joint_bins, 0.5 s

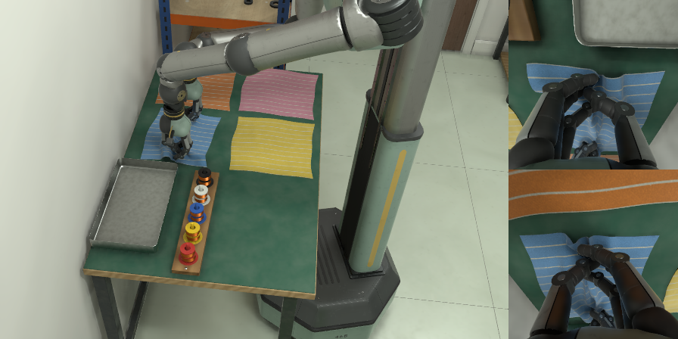R joints 5 1 3 84 -36 -89 -129, 481 -212 22, 0 1 -100, -95 30 0, 0, tips 0 3 142, 23 -13 140, 0 11 150, -23 -12 140. L joints 63 -15 -113 30 -60 -1 -58, 533 -53 20, 0 0 -100, 95 -32 0, 0, tips 0 -6 139, 23 -3 142, 0 -14 149, -23 11 140. Torso joints 902. Base. Camera 574 1286 1294, -15 -69 -71, -99 17 4

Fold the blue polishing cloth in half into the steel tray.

128 126 131 132 126 124 127 0 128 128 128 128 128 128 128 128 128 128 128 128 131 133 131 139 126 124 132 0 128 128 128 128 128 128 128 128 128 128 128 128 128 128 128 128
